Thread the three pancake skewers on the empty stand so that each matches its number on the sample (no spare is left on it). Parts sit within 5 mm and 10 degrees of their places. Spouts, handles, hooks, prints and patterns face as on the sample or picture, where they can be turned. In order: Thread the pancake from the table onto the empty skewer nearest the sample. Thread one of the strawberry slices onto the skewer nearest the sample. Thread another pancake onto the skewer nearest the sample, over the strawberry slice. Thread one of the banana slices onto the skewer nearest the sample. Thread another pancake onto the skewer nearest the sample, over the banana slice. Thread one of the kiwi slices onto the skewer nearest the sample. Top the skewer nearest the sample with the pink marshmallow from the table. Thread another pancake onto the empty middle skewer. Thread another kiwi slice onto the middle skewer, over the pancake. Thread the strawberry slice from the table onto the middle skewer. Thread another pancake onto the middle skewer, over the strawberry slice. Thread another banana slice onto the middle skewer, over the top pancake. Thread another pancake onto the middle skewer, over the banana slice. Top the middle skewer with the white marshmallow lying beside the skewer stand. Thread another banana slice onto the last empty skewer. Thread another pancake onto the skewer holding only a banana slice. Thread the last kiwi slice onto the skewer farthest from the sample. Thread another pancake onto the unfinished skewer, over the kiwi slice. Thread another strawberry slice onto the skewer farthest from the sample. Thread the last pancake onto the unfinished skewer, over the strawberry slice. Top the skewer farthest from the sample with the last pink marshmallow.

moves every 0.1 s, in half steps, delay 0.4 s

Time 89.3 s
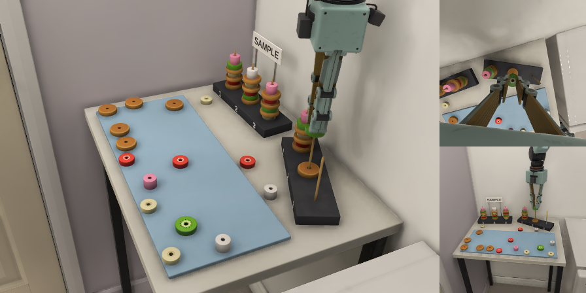C536 R551625452500600500500500400022e481473384

R500542500
R497520499
hold
R500502500
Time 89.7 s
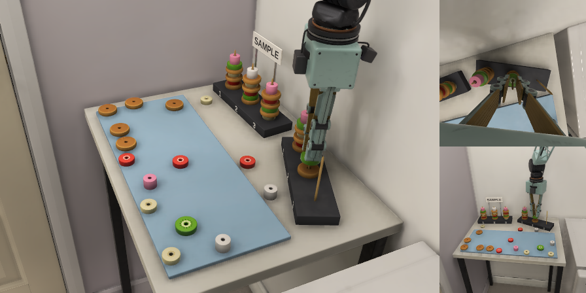C536 R551643452499600500500500400022e485482388

hold
hold
hold
R480490501
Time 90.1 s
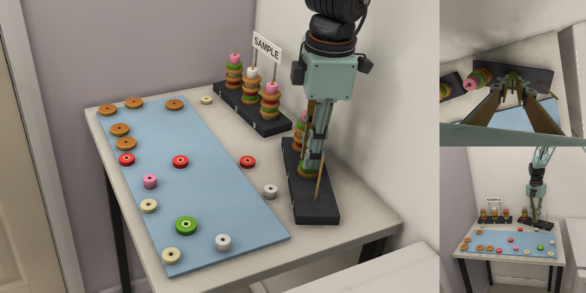C536 R551647452500600500500500400022e486485390

R454482503500498500525
R428484516500490500500
R415496532500480500500
R407512547498474501500
R408516553498472501500
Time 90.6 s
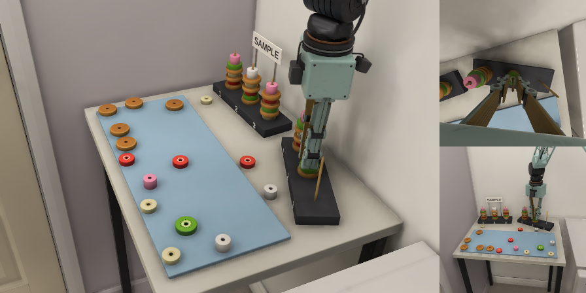C536 R548646452500600500500500400022e486484389

R423516548498476501500
R442512536501482502500
R468506521501490502500
R487504509
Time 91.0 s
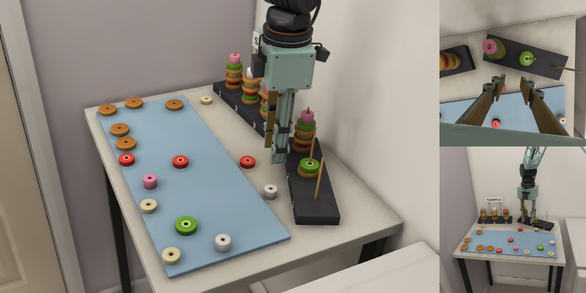C536 R530646459500600500515500401047e476478394

R496502502
hold
hold
R500516500
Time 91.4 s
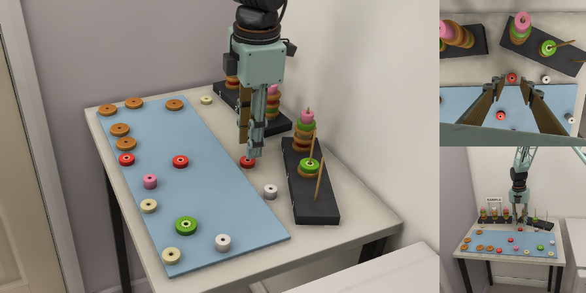C536 R520648466501600500526499403047e469479400

R500534500
R500548500
R500544500500500500488
R500528500
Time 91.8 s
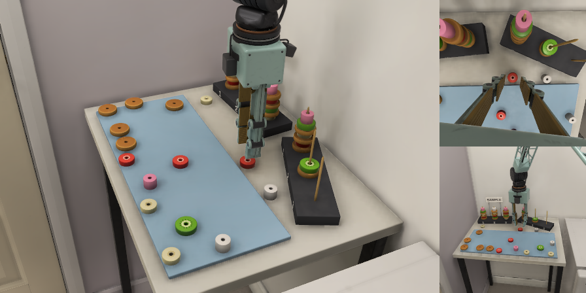C536 R520648466500600500526500403047e469479401

R500512500
R500502500
hold
hold
